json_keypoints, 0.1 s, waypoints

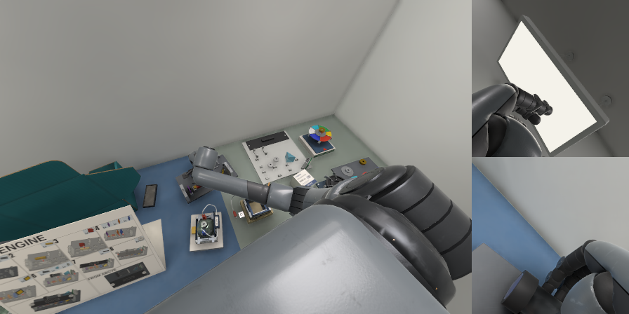R 570 -103 891, -1 -1 -100, 100 6 -1, 27, tips 16 24 123, 25 68 124, 6 68 124, -14 43 56. L 368 298 1714, 26 -60 76, -39 -78 -48, 96, tips 17 13 122, 29 -106 123, 6 -107 125, -18 -107 121. Base. Head -30 54. Camera 113 -36 1576, 51 -29 -81, -50 -87 0
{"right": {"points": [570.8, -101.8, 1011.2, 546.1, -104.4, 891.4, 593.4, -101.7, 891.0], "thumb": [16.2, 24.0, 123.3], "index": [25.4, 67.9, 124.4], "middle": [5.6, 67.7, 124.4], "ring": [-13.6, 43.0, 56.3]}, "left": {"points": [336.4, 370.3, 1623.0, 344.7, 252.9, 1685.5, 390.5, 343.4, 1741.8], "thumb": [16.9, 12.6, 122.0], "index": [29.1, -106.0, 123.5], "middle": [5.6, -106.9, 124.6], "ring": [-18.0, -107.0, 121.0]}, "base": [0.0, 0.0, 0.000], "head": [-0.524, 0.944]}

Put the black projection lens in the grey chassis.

{"right": {"points": [571.1, -101.8, 1010.6, 543.5, -104.5, 890.8, 596.5, -101.5, 890.3], "thumb": [16.2, 20.7, 123.4], "index": [25.5, 71.5, 124.4], "middle": [5.6, 71.1, 124.5], "ring": [-13.4, 42.6, 56.7]}, "left": {"points": [336.1, 370.4, 1622.8, 344.9, 252.8, 1684.9, 391.3, 343.1, 1741.0]}, "base": [0.3, 0.0, 0.000], "head": [-0.516, 0.940]}
